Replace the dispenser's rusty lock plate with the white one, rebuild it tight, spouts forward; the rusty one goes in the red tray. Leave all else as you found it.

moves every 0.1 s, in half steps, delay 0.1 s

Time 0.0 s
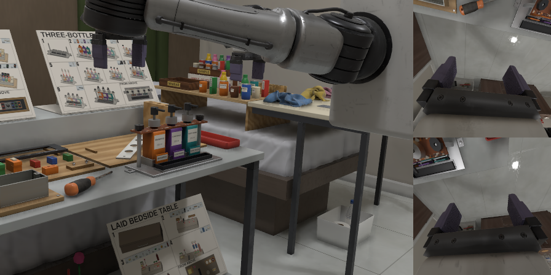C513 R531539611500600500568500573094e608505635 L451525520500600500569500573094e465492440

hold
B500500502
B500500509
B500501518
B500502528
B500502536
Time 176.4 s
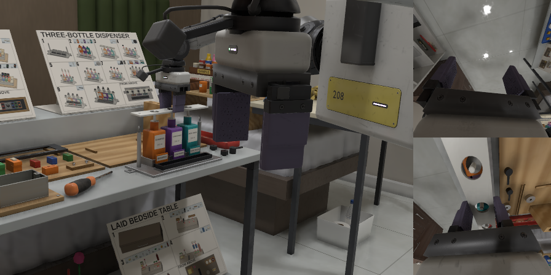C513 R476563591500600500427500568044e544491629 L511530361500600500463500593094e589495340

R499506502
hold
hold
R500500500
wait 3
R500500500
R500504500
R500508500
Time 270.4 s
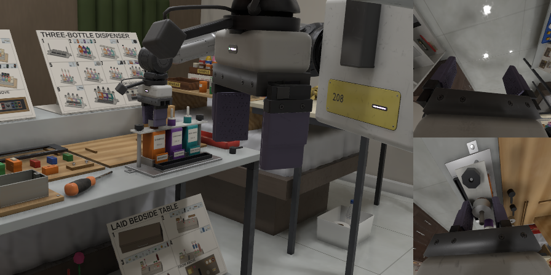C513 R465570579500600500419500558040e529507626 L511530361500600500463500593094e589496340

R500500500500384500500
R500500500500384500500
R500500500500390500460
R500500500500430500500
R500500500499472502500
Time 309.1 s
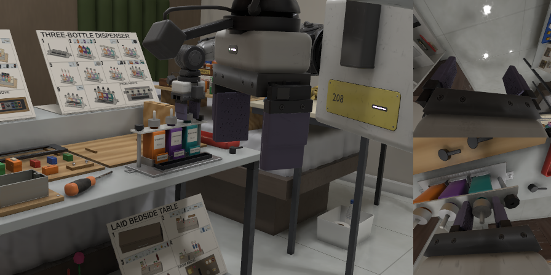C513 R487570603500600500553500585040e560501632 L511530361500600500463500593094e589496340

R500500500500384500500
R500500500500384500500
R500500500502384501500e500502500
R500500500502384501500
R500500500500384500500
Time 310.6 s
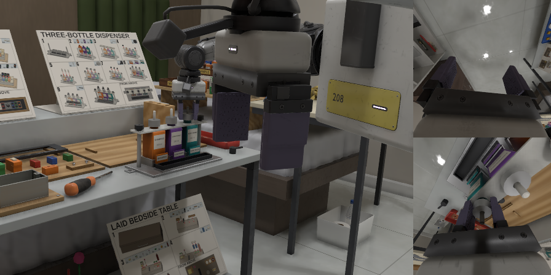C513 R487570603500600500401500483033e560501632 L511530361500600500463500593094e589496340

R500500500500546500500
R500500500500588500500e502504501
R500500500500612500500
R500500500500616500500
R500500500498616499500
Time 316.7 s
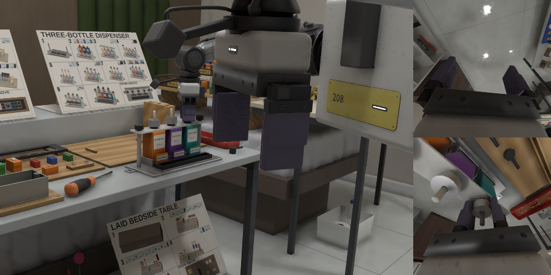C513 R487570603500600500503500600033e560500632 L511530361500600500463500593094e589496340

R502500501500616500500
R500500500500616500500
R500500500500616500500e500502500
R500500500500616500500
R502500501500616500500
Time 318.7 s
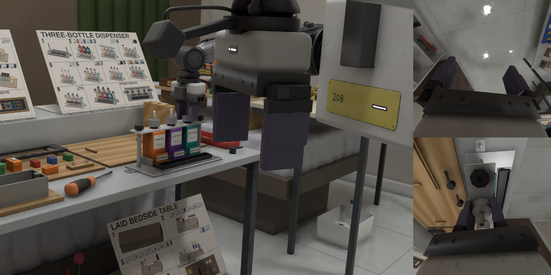C513 R487570603500600500580500439033e560501632 L511530361500600500463500593094e589496340

hold
R502500501500504500510
hold
hold
R500500500
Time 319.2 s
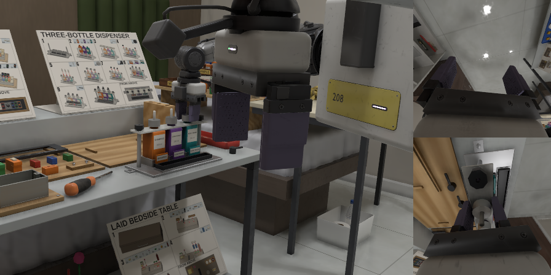C513 R488571603500600500578500438043e560501632 L511530361500600500463500593094e589496340

R498498499500500500500
R498488499500488500500
R500472500500470500500
R503444502500434500500e514500500
R507422504500400500492e523500500
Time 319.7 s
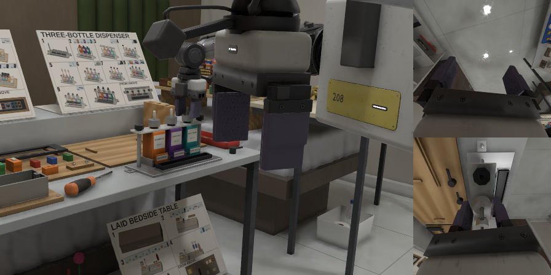C513 R487564603500600500591500458043e562500632 L511530361500600500463500593094e589496340

R520434513500384500500e538496500
R535460520500380500500e550492499
R556486531501382498500e564494495
R571504537501382498500e582494493
R583534545500386500500e591496486
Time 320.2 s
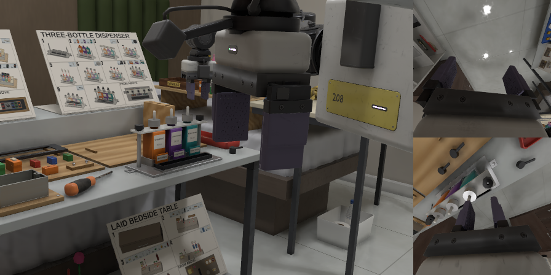C513 R498555609500600500581500558035e576499632 L511530361500600500463500593094e589496340

R588562548500388500500e592500482
R586588547500388500500e580508482
R581606544500386500500e560512483
R569614536500382500500e542514489
R553614528500380500500e514518497
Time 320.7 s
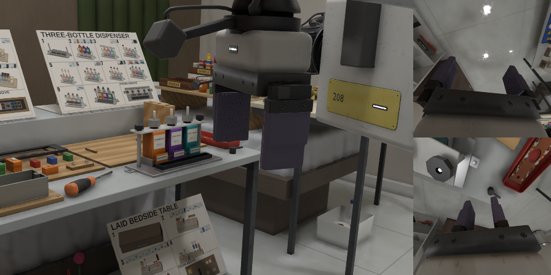C513 R520578621500600499493501600035e595501628 L511530361500600500463500593094e589496340

R533590518500398500500e493514503
R517558511502428501500e488504504
R507528504502458501500e489502503
R502512501e494504501
hold
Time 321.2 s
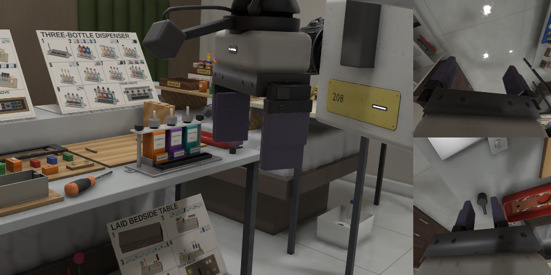C513 R524593623500600500440500580035e594503628 L511530361500600500463500593094e589496340

hold
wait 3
R500506500
R500514500
R500526500
R500534500
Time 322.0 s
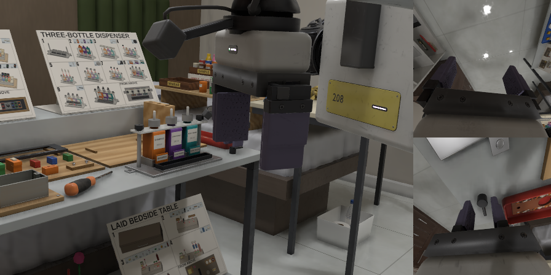C513 R524595623500600500440500580035e592504629 L511530361500600500463500593094e589496340

R500530500501498498500
R500520500501498498466
R500508500500500500500
hold
hold
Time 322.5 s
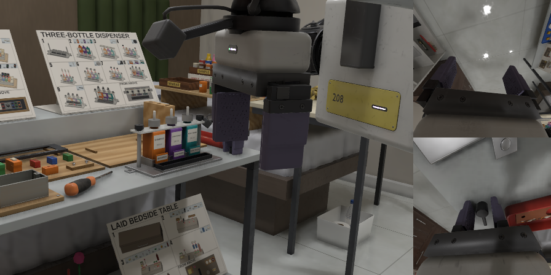C513 R524600623500600500440500580032e590506629 L511530361500600500463500593094e589496340

R500500500
hold
hold
hold
R500490500500502500500e508500498
R500476500500504500500e512496496
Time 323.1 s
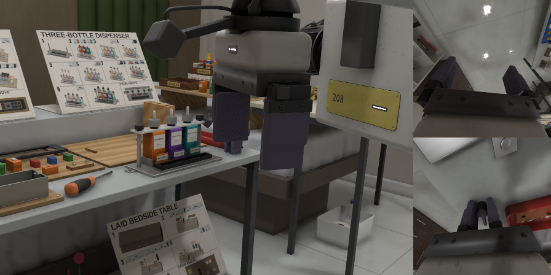C513 R524600623500600500440500580021e590506629 L511530361500600500463500593094e589496340

R498446499500512500500e524482492
R495416497500524500500e529474488
R483394489500538500500e524468489
R465388476500552500500e508472495
R439384457500568500500e475478506
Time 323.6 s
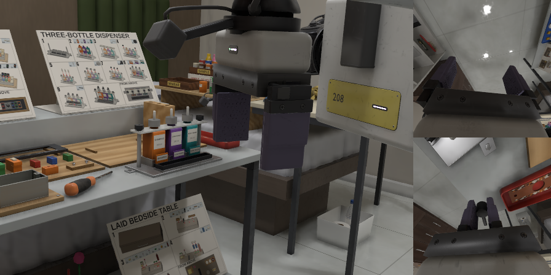C513 R521578621500600500463500593021e596500627 L511530361500600500463500593094e589496340

R421390441498578499500e446484515
R409408431498586499500e413492521
R405434429500588500500e401500523
R404464428500584500500e384512519
R404488428499576502500e377520512
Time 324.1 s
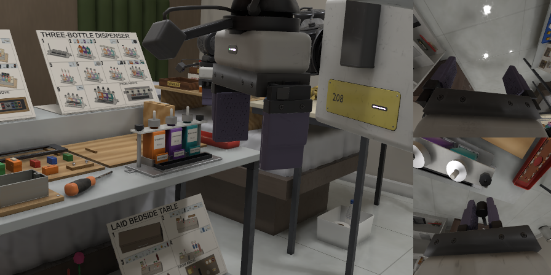C513 R499557604500600500536499593021e574498632 L511530361500600500463500593094e589496340

R404498428499560502500e376522505
R405500429500546500500e374528497
R407500430500532500500
R409500431499520502500
R421504441
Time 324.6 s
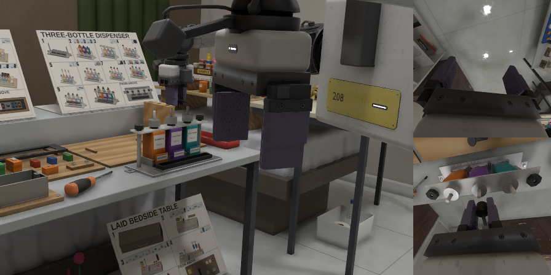C513 R474557586500600500568500573021e543505630 L511530361500600500463500593094e589496340

R437504454
R461504471500500500500
R481504486
hold
R500502500
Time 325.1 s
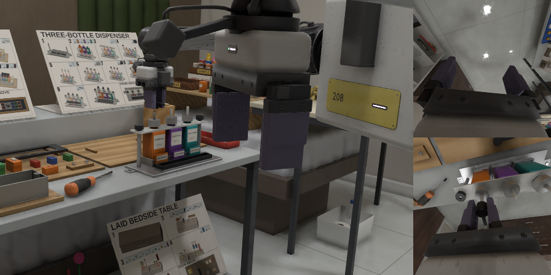C513 R465558579500600500569500573021e531509627 L511530361500600500463500593094e589496340

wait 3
R500500500
hold
hold
R500502500
R500506500
R500508500
R500508500
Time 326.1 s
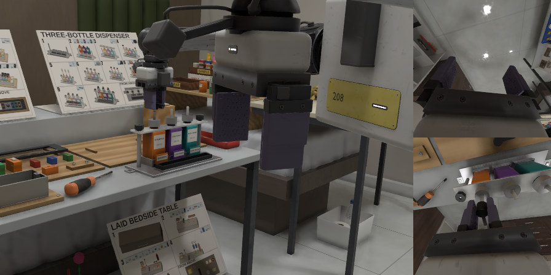C513 R465559579500600500569500573021e531509627 L511530361500600500463500593094e589496340

R500510500
R498510499
R501510498
R501512498
R501514498
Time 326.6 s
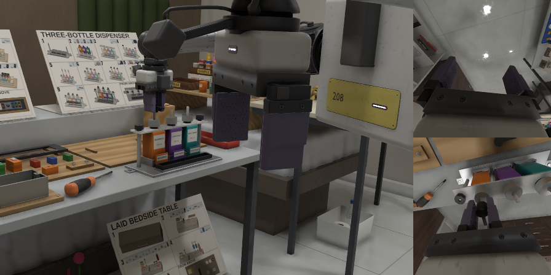C513 R465561579500600500569500573021e531509627 L511530361500600500463500593094e589496340

R501516498
R501518498
R501520498
R501514498
hold
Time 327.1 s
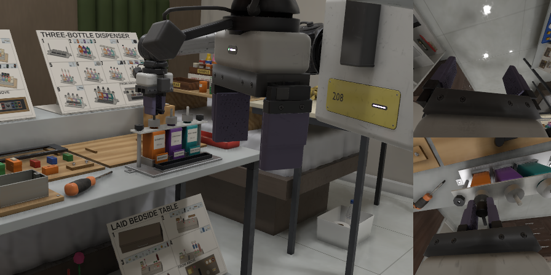C513 R464562579500600500569500573021e530509627 L511530361500600500463500593094e589496340

hold
R501508498
R501504498500500500512
R501502498
hold
hold
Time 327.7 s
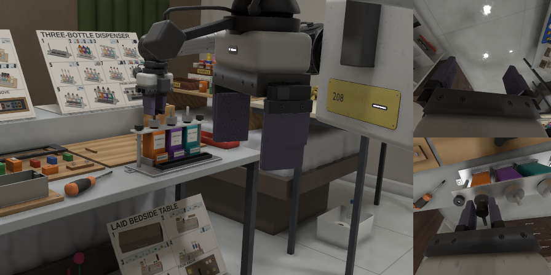C513 R465563579500600500569500573033e530509627 L511530361500600500463500593094e589496340

R500498500
R500488500500494500500
R500474500500480500500
R499456502500448500500
R499448506500414500503
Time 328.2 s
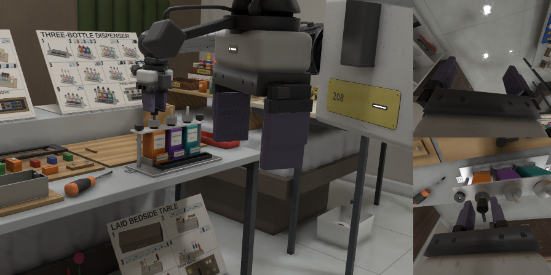C513 R465558579500600500555500584033e531509627 L511530361500600500463500593094e589496340

R494460525500396500500
R491482544500392500500e515502507
R486508567500392500500
R482524581500396500500
R482554585502402501500
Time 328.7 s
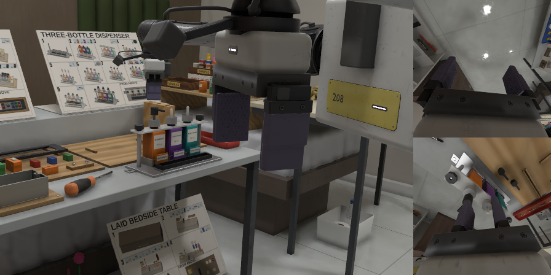C513 R462555592500600499465501594036e535508628 L511530361500600500463500593094e589496340

R482584578502410501500
R489608555502438501500
R494616529500470500500
R498610511
R499598502
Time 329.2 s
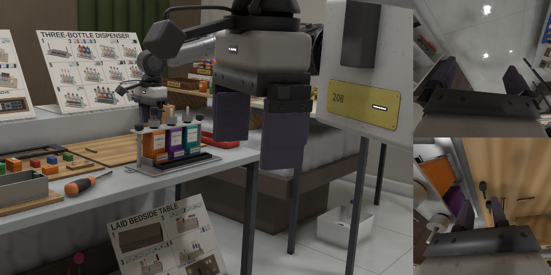C513 R459580604501600499427501568036e533509628 L511530361500600500463500593094e589496340

R500570500
R500542500
R500518500
hold
hold
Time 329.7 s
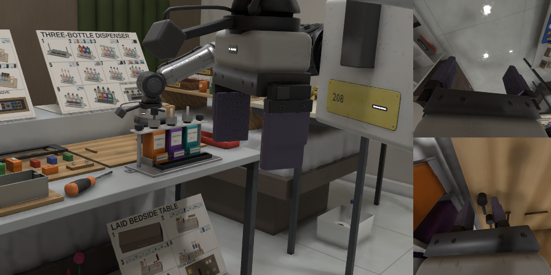C513 R459591604500600500427500568036e530511627 L511530361500600500463500593094e589496340

R500500500
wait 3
R500506500
R500514500
R500528500
R500536500
R501530498
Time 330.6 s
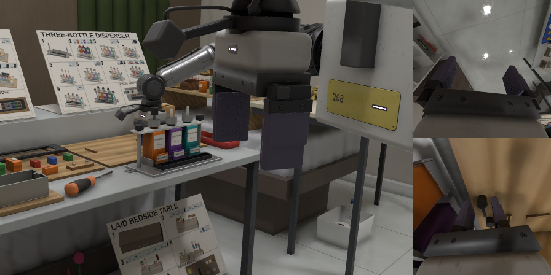C513 R459595604500600500427500568036e528512626 L511530361500600500463500593094e589496340

R500518500502500501464
R500508500
R500504500
hold
hold
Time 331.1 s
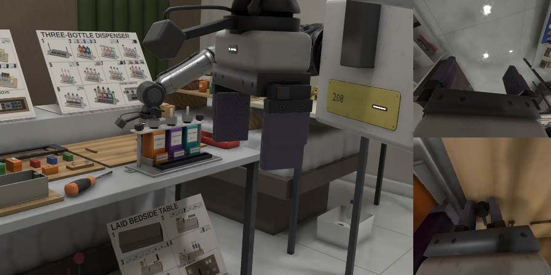C513 R459598604500600500427500568022e527513625 L511530361500600500463500593094e589496340

hold
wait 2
R500490500
R500474500
R499442502
R500412500498506499500
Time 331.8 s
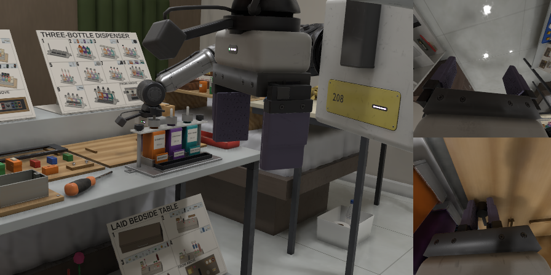C513 R459595604500600501427500568021e529511626 L511530361500600500463500593094e589496340

R502390501498534499500
R505384496500566500500e536484513
R516384486500594500500e538488512
R530392474500608500500e536488511
R547422463498612499500e539486510
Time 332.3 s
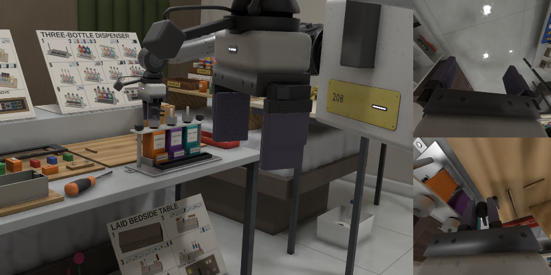C513 R461566602499600500470500595021e539507629 L511530361500600500463500593094e589496340

R556454455498612499500e537488509
R559482454498612499500e535490508
R550496461498606499500e529490506
R534504472498576499500e517496503
R517504485498538499500
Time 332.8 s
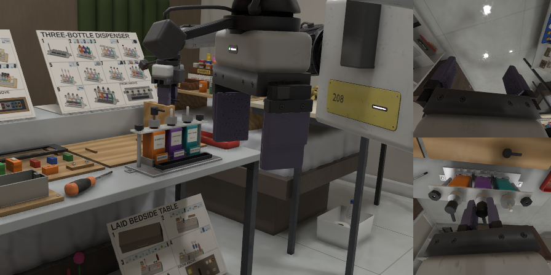C513 R474557592500600500561500579021e546504631 L511530361500600500463500593094e589496340

R506504494500514500500
hold
hold
R500502500
hold
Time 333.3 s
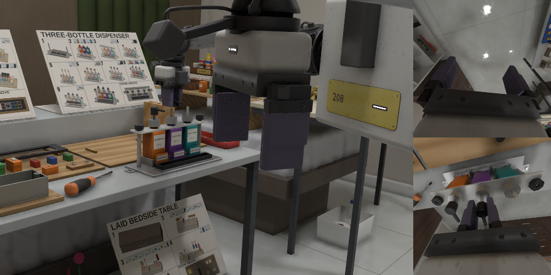C513 R476558591500600500569500573021e547504631 L511530361500600500463500593094e589496340

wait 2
R500502500
R500504500
R500508500
R500510500
R500512500
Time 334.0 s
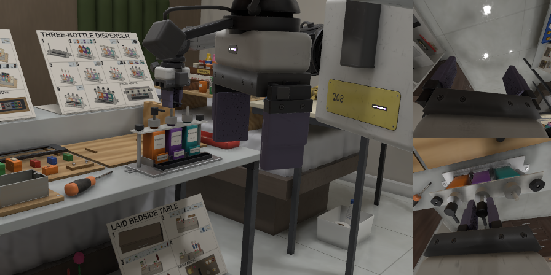C513 R476559591500600500569500573021e547504631 L511530361500600500463500593094e589496340

R500512500
R501514498
R501516498
R501518498499498497500
R503520499
